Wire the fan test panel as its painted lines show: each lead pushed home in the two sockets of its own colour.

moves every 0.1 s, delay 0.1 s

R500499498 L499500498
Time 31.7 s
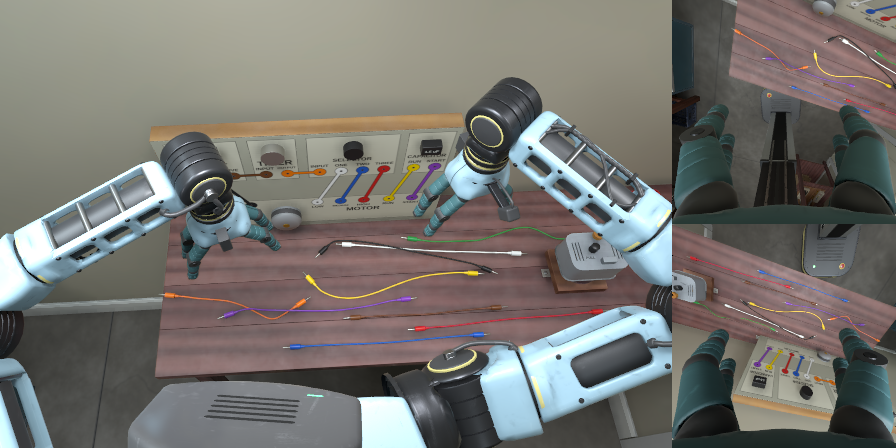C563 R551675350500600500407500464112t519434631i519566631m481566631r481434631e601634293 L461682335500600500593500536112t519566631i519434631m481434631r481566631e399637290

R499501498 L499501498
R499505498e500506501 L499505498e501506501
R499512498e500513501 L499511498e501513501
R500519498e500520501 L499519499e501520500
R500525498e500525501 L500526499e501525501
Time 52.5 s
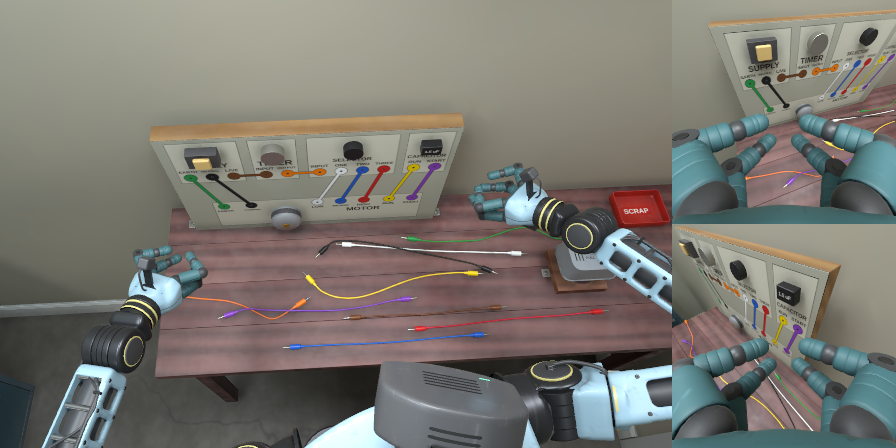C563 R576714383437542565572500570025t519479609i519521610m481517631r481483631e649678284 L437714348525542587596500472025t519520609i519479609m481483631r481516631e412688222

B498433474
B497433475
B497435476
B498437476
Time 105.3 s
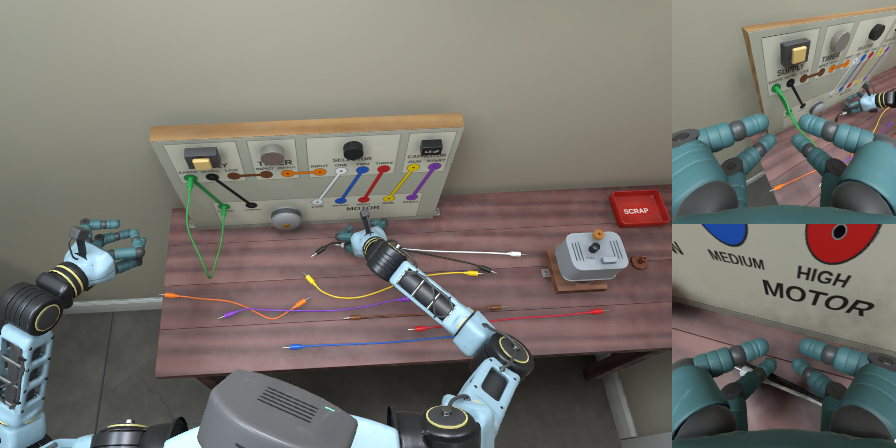C563 R516792397476569568594500533025t519479609i519521610m481517631r481483631e581747303 L406714358541542581589500455025t519520609i519479609m481483631r481517631e367743260

R511501469
R512500469
R511499470r500499500
R508493479
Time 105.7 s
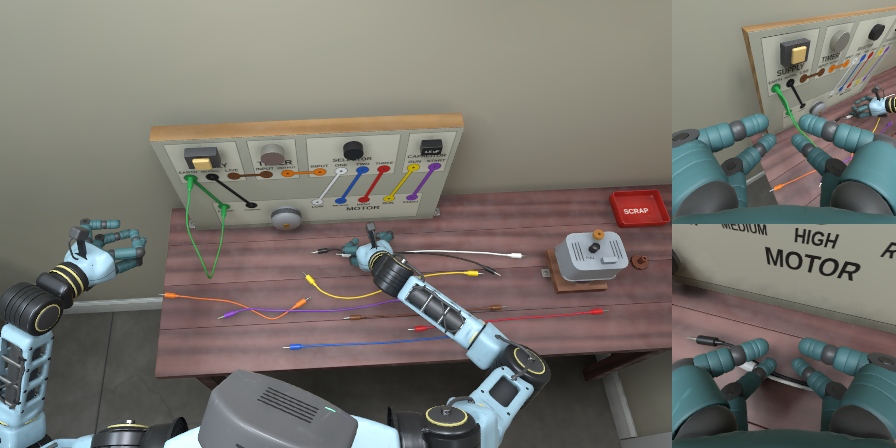C563 R519792388476569568594500533025t519479609i519521610m481517631r481483631e587746297 L406714358541542581589500455025t519520609i519479609m481483631r481517631e367743260

R504485489
R502475495r500501500
R501470497r500501500e507488504
R501476497e505489504
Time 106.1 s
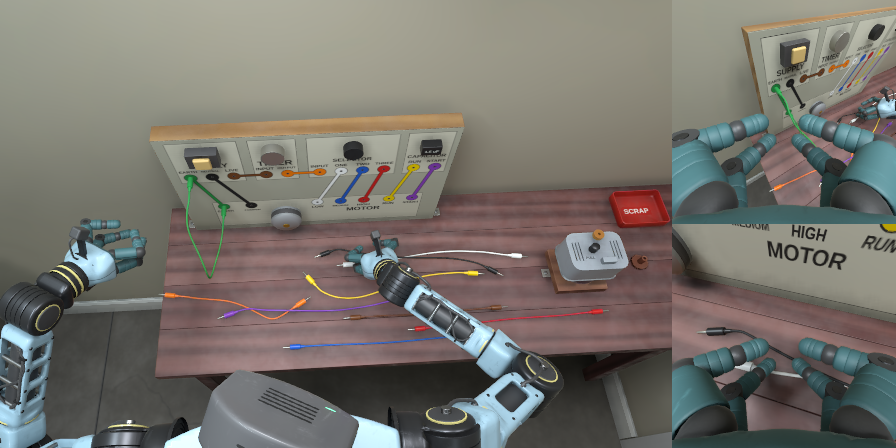C563 R521789383476569568594500533025t519479609i519521610m481517631r481483631e591744294 L406714358541542581589500455025t519520609i519479609m481483631r481517631e367743260

R500485498
hold
hold
hold
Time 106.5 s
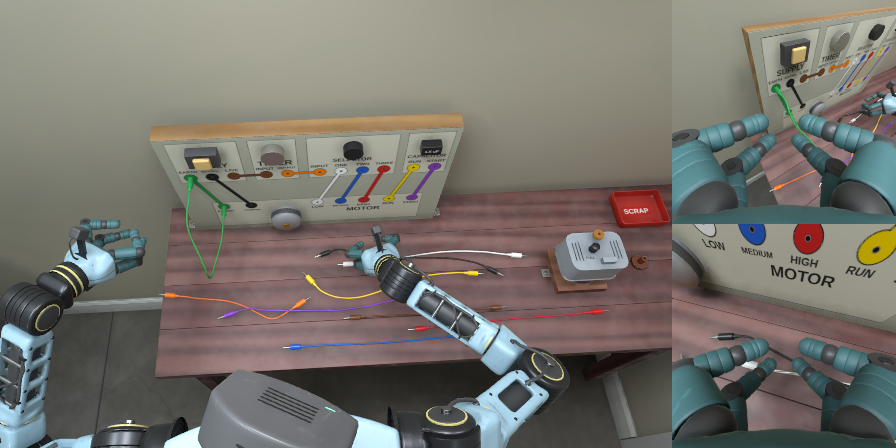C563 R521783382476570568594500533025t519479609i519521610m481517631r481483631e592741295 L406714358541542581589500455025t519520609i519479609m481483631r481517631e367743260

hold
hold
hold
R501500499
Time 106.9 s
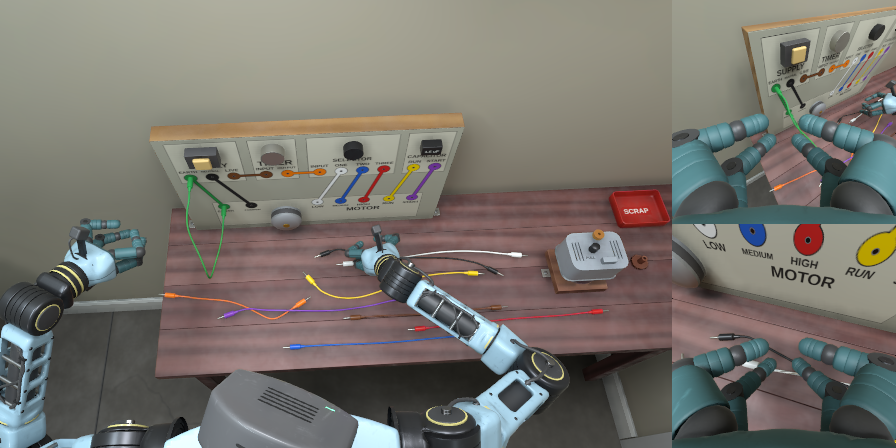C563 R521783382476570568594500533025t519479609i519521610m481517631r481483631e592741295 L406714358541542581589500455025t519520609i519479609m481483631r481517631e367743260

hold
hold
hold
hold
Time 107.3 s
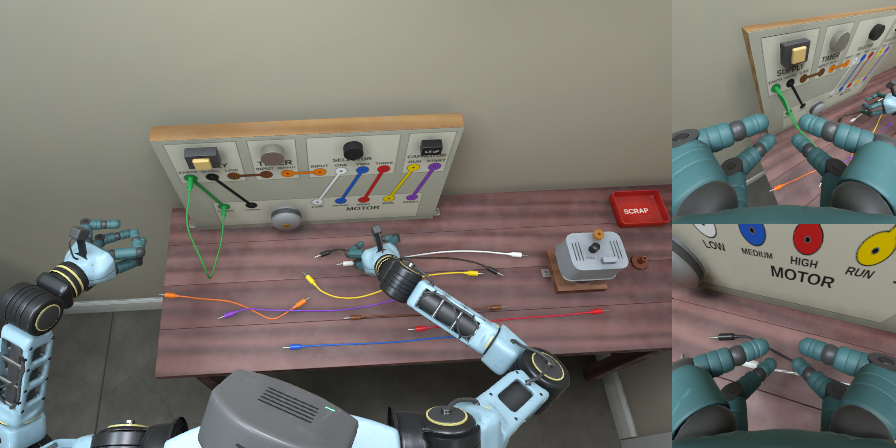C563 R521783382476569568594500533025t519479609i519521610m481517631r481483631e592741295 L406714358541542581589500455025t519520609i519479609m481483631r481517631e367743260

hold
hold
hold
hold
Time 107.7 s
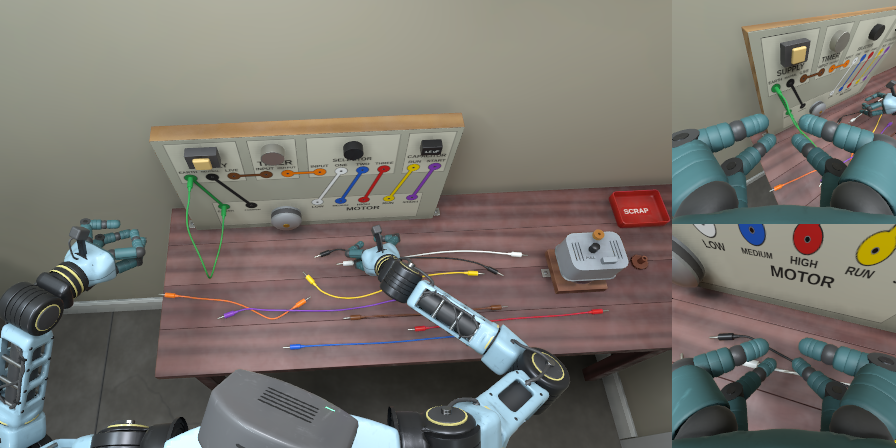C563 R521783382476570568594500533025t519479609i519521610m481517631r481483631e592741295 L406714358541542581589500455025t519520609i519479609m481483631r481517631e367743260

hold
hold
hold
R496489499501495500500
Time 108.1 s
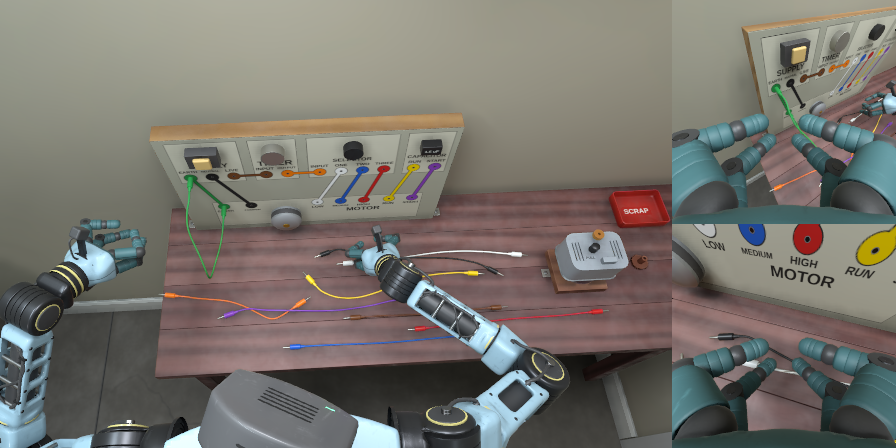C563 R521783382476570568594500533025t519479609i519521610m481517631r481483631e592741295 L406714358541542581589500455025t519520609i519479609m481483631r481517631e367743260

R492480499503489501500
R486481499505480502500
R482489499506473504500
R479498499506468505500
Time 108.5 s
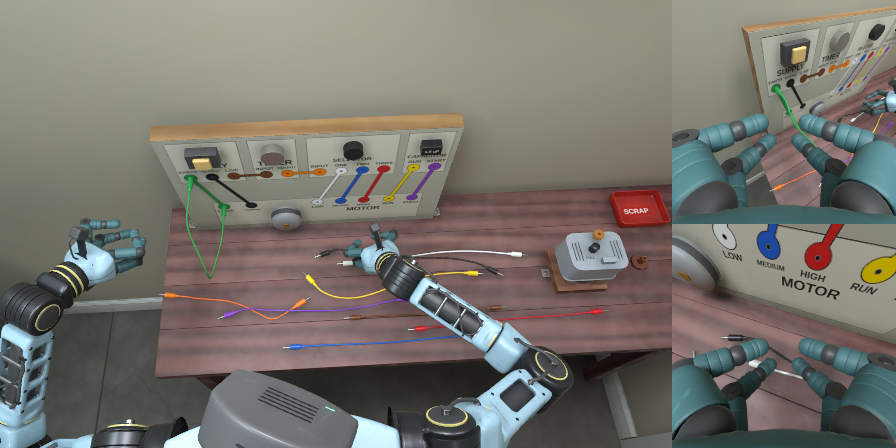C563 R519779382469568567591500542025t519479609i519521610m481517631r481483631e594739295 L406714358541542581589500455025t519520609i519479609m481483631r481517631e367743260

R478502499507466506500
R479504500507466507500
R480505501507467507500
R480505502506467508500
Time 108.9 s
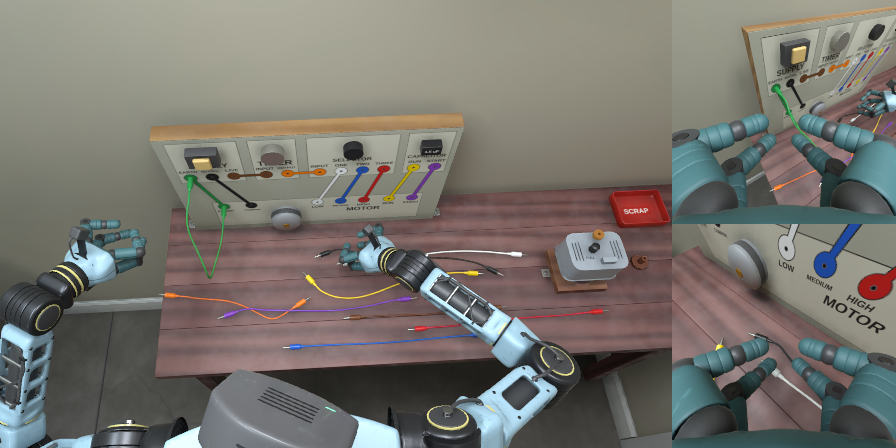C563 R510779382440561552566500575025t519479609i519521610m481517631r481484631e595735298 L406714358541542581589500455025t519520609i519479609m481483631r481517631e367743260

R480504502505467508500
R478502503505466509500
R477501503504465510500
R476502504503465511500
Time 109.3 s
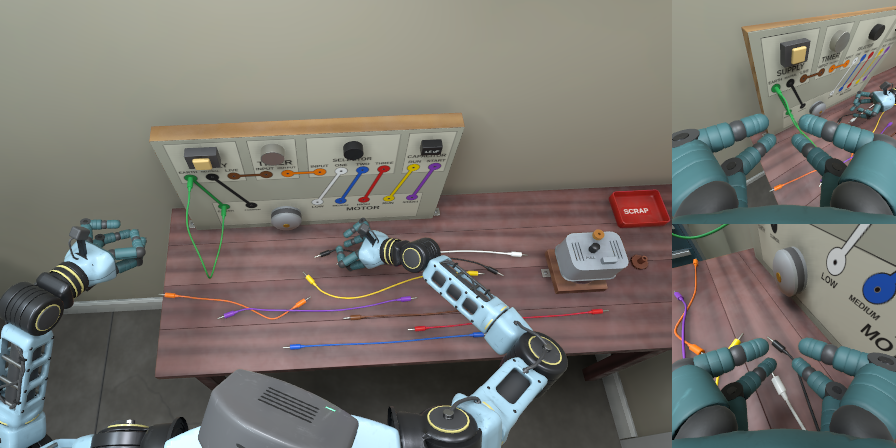C563 R504781382423555533540500592025t519479609i519521610m481517631r481484631e590738302 L406714358541542581589500455025t519520609i519479609m481483631r481517631e367743260

R477504506502467511500
R480508506502473509500
R485512506501480506500
R491511503
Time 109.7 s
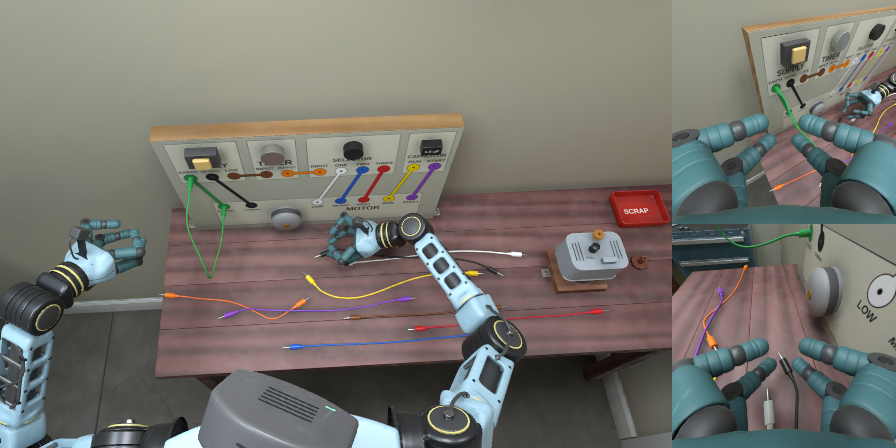C563 R497783384411545503504501600025t519479609i519521610m481517631r481484631e574743312 L406714358541542581589500455025t519520609i519479609m481483631r481517631e367743260

R496508501
hold
hold
hold
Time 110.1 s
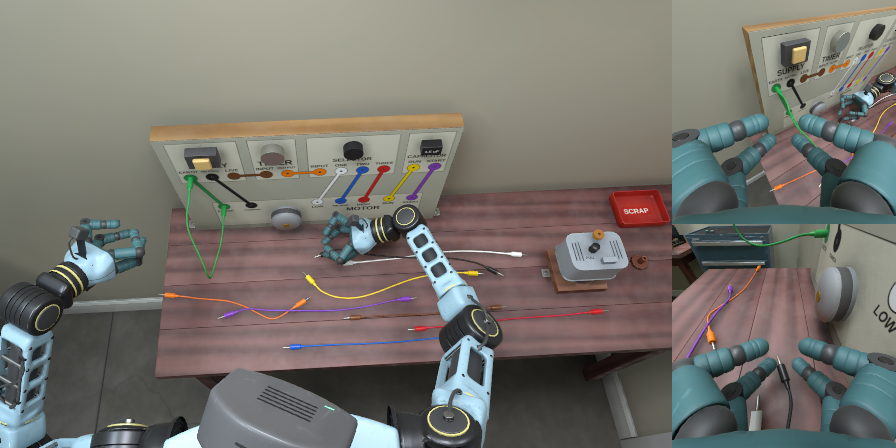C563 R494786385410542495494500600025t519479609i519521610m481517631r481484631e566744316 L406714358541542581589500455025t519520609i519479609m481483631r481517631e367743260

hold
Rm500503500r500497500
hold
hold
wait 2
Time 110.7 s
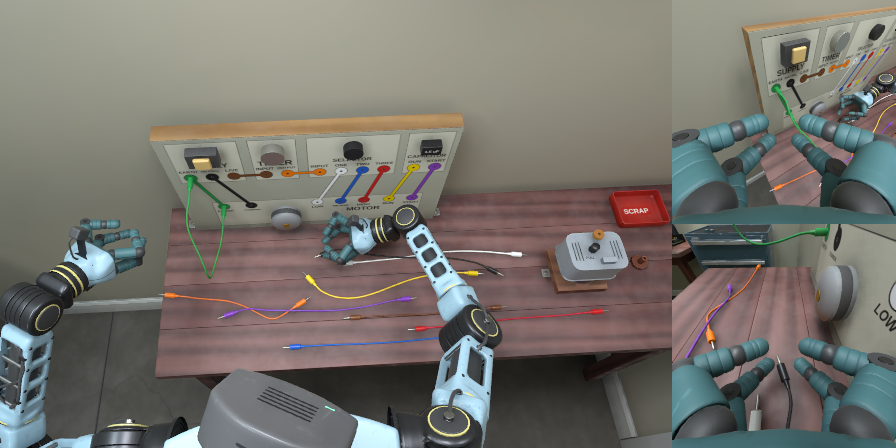C563 R494786385410543495494500600025t519479609i519521610m481520631r481481631e566744316 L406714358541542581589500455025t519520609i519479609m481483631r481517631e367743260

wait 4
R501507499501500501500
R502514499501501501500
R502517498
R501515498500501500500
R501512499
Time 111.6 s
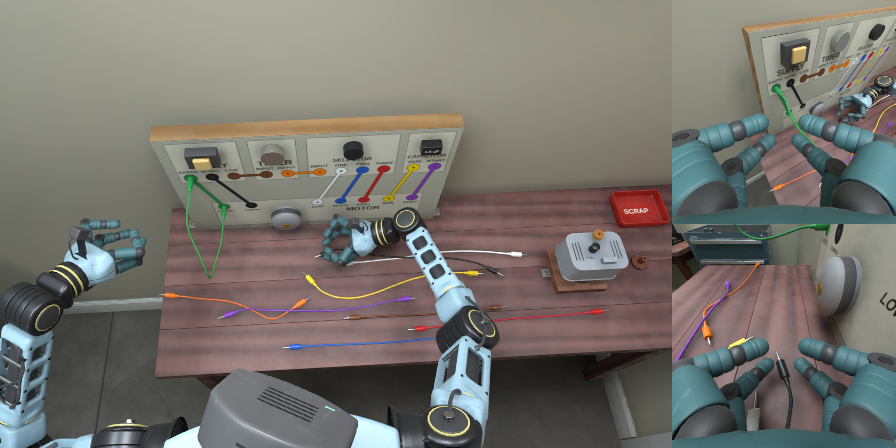C563 R495789385409542496495500600025t519479609i519521610m481520631r481481631e565745316 L406714358541542581589500455025t519520609i519479609m481483631r481517631e367743260

R500508499
R500505499
R501502499
hold
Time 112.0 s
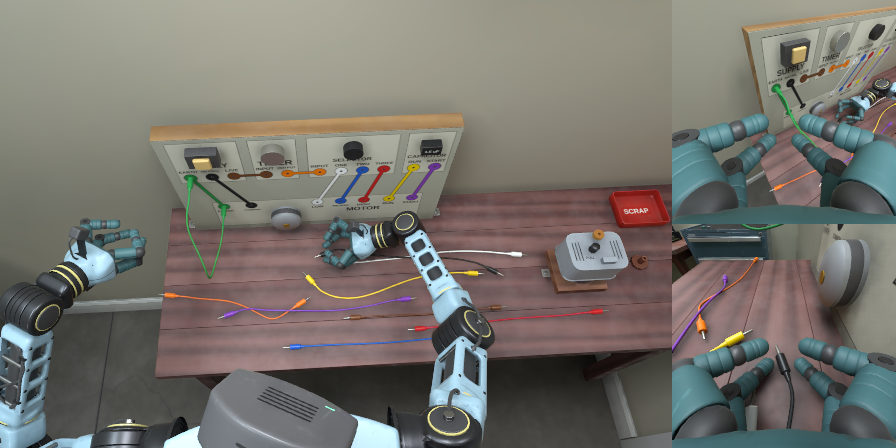C563 R495792385409542496495500600025t519479609i519521610m481520631r481481631e563745316 L406714358541542581589500455025t519520609i519479609m481483631r481517631e367743260

hold
Rr500499500
hold
Rr500498500
R501500499
R501499499
hold
Rr500501500
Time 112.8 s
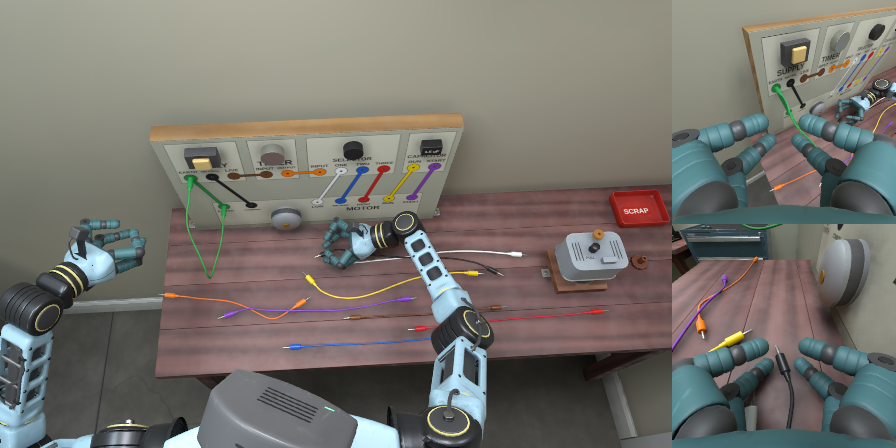C563 R495792385409542496495500600025t519479609i519521610m481519631r481480631e563745316 L406714358541542581589500455025t519520609i519479609m481483631r481517631e367743260

Rr500501501
Rm500501500
Rr500501500
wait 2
Rm500499500r500500499
Rm500498500
Rm500492500r500509500
Rm500492500r500508501
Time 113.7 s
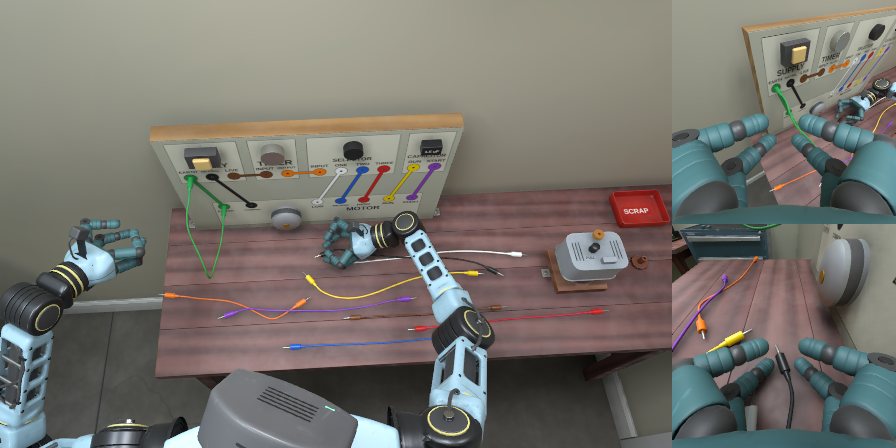C563 R495792385409542496495500600025t519479609i519521610m481519631r481481631e563745316 L406714358541542581589500455025t519520609i519479609m481483631r481517631e367743260

Rm500492500r500508500
Rr500505500
Rm500492499r500508499
Rm500490499r500510498
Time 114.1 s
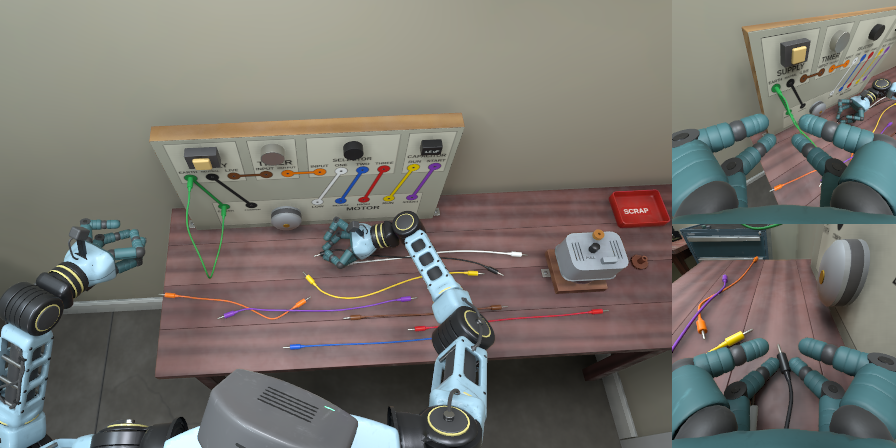C563 R495792385409542496495500600025t519479609i519521610m481513632r481487632e563745316 L406714358541542581589500455025t519520609i519479609m481483631r481517631e367743260

Rm500489498r500512497
Rm500487496r500514495
Rm500486494r500515494
Rm500487494r500514494
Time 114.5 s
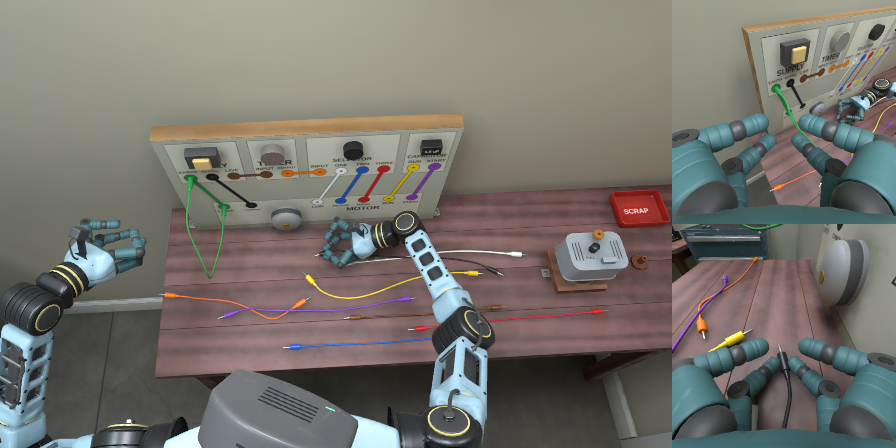C563 R495792385409542496495500600025t519479609i519521610m481512633r481488633e563745316 L406714358541542581589500455025t519520609i519479609m481483631r481517631e367743260

hold
hold
R501500491500498500500
R501500483500495500500
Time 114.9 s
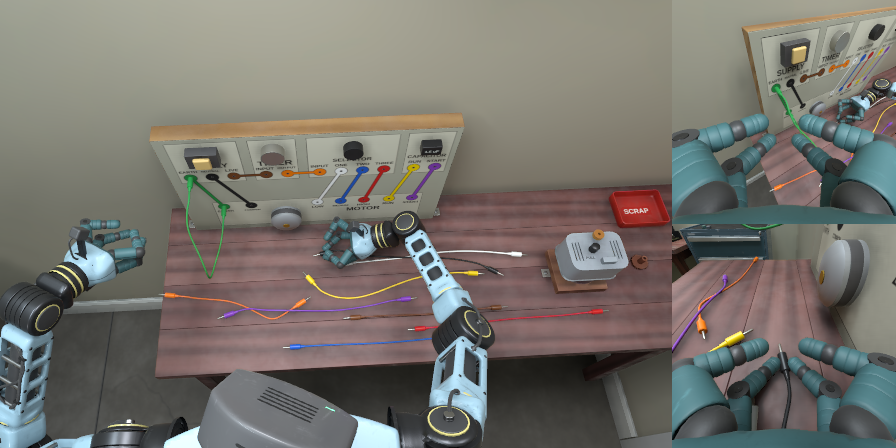C563 R495792385409542496495500600025t519479609i519521610m481512633r481488633e563745316 L406714358541542581589500455025t519520609i519479609m481483631r481517631e367743260

R502500476500493500500
R502500472500492500500
R503500472500492500500
R502500471500491500500
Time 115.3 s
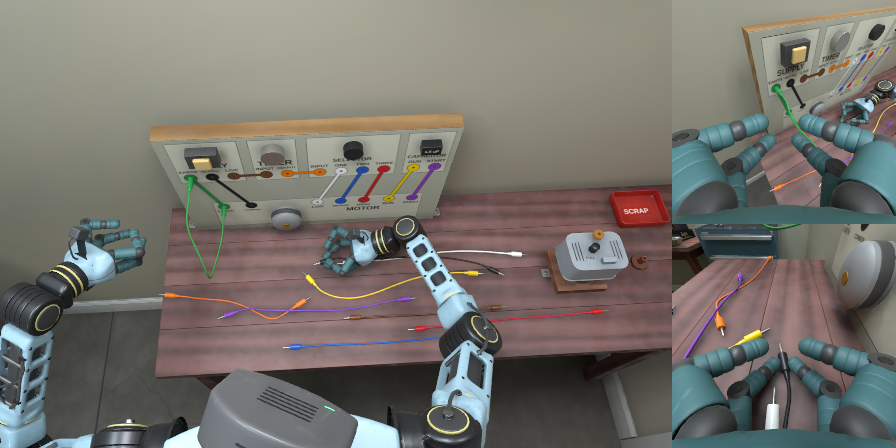C563 R495792378410542490489500599025t519479609i519521610m481512633r481489633e566747314 L406714358541542581589500455025t519520609i519479609m481483631r481517631e367743260

R502500472500491500500
R502500472500491500500
R502500472500492500500
R502500472499492500500
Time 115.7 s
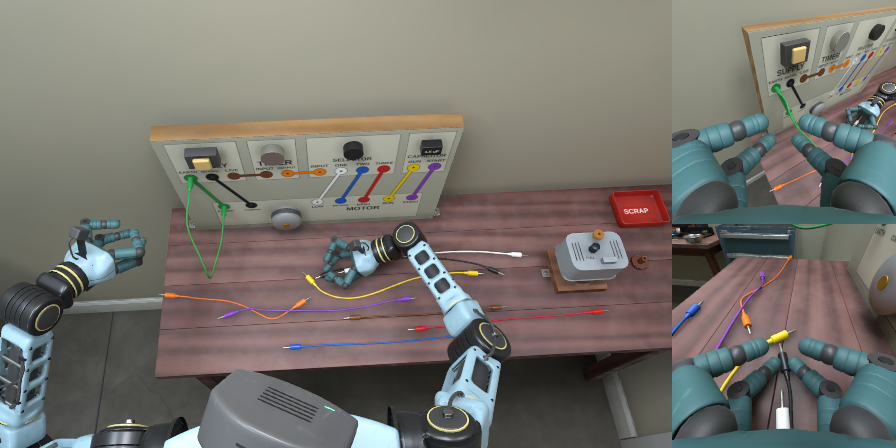C563 R496792369411543482479499598025t519479609i519521610m481512633r481489633e570748311 L406714358541542581589500455025t519520609i519479609m481483631r481517631e367743260

R502500472499491501500
R502500471499491501500
R502500472500491500500e510499494
R502500473500492500500e510498494
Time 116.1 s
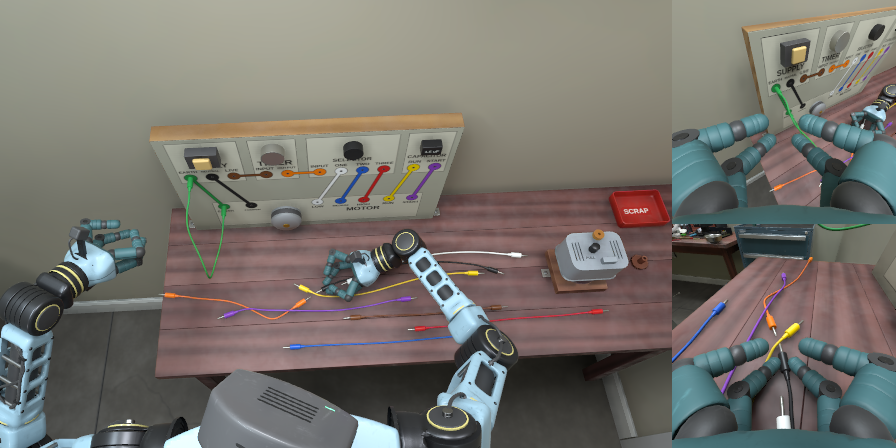C563 R496792361413542474471500596025t519479609i519521610m481512633r481489633e574748308 L406714358541542581589500455025t519520609i519479609m481483631r481517631e367743260

R502500480500494500500
R501500488
hold
hold
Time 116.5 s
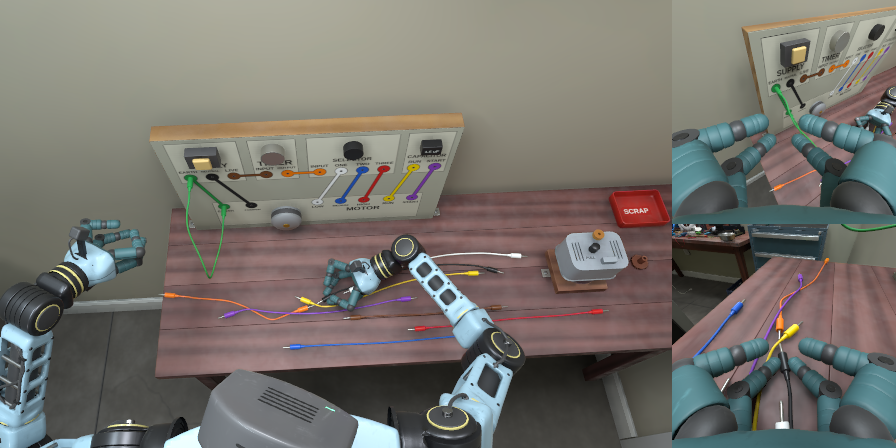C563 R497792355415542469465500594025t519479609i519521610m481512633r481489633e576748306 L406714358541542581589500455025t519520609i519479609m481483631r481517631e367743260

hold
hold
hold
hold
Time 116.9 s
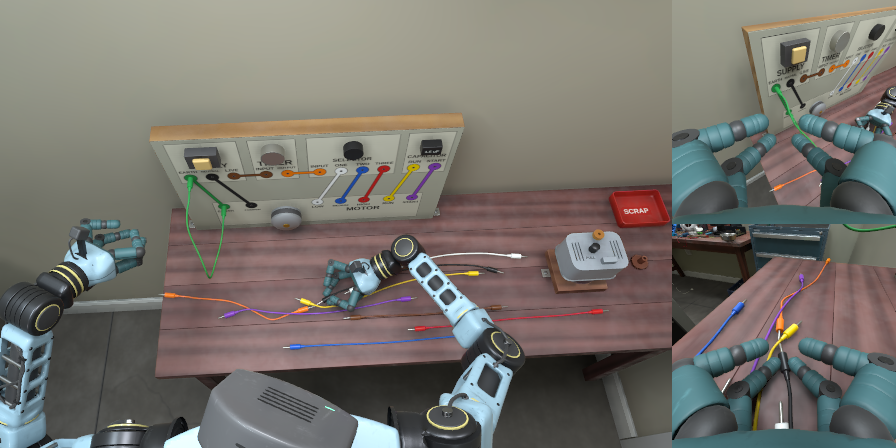C563 R497792355415542468465500594025t519479609i519521610m481512633r481489633e576748306 L406714358541542581589500455025t519520609i519479609m481483631r481517631e367743260

hold
hold
R503489507500506500500
R507480516500512500500
